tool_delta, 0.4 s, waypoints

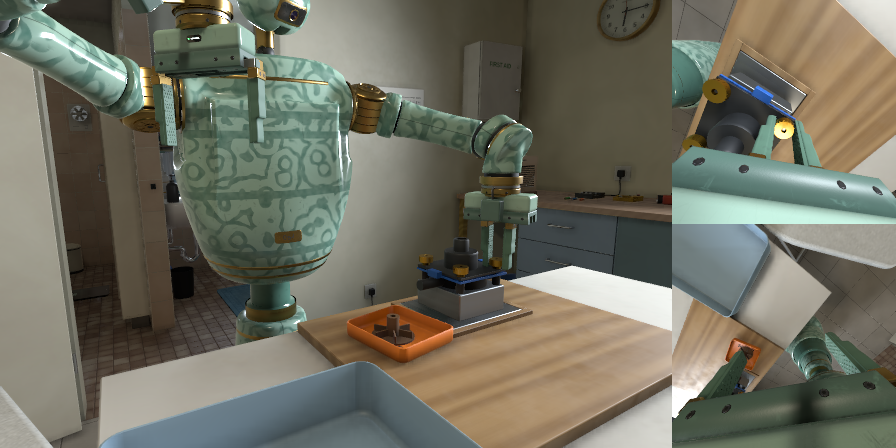R -154 -28 519, 0 100 0, -97 0 23, 110. L 285 193 711, 0 100 0, 75 0 -66, 24. Base. Camera 309, 0 17 99, 100 2 0

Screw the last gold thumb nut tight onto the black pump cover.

R500500500 L500500500500500466515 B500500500
